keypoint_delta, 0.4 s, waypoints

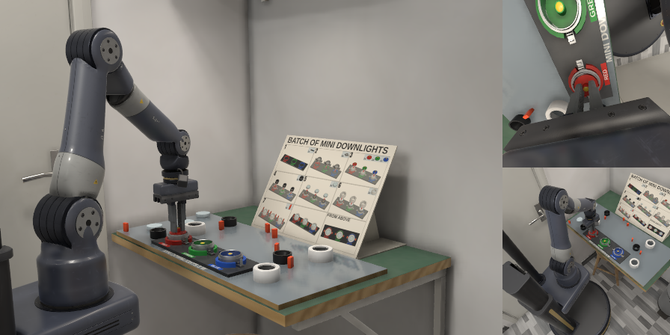R -205 394 1504, 0 100 0, -80 0 -60, 12. Base. Camera 453, 0 16 99, 100 3 0

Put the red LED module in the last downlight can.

R501514500490499493509500508 B500500500
